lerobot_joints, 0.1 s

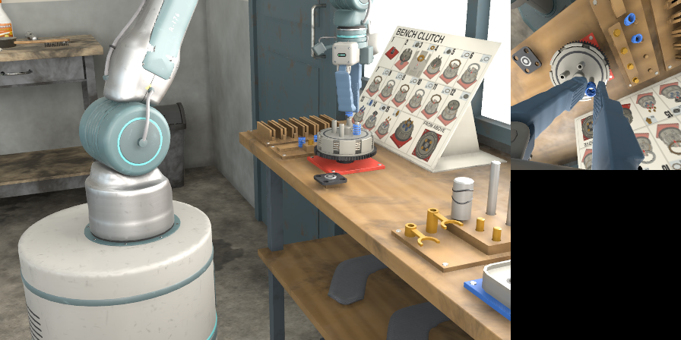R joints -7 23 95 -1 61 64, 575 67 116, 1 -1 -100, 83 55 0, 16. Torso joints 84. Base. Camera -291 -1059 437, 46 83 -31, 87 -49 -3
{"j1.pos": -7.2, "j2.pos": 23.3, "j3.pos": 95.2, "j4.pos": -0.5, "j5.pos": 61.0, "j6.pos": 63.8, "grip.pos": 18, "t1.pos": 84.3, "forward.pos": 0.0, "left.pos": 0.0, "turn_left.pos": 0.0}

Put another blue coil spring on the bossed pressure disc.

{"j1.pos": -7.2, "j2.pos": 24.0, "j3.pos": 95.7, "j4.pos": -0.4, "j5.pos": 60.2, "j6.pos": 63.7, "grip.pos": 0, "t1.pos": 84.3, "forward.pos": 0.0, "left.pos": 0.0, "turn_left.pos": 0.0}
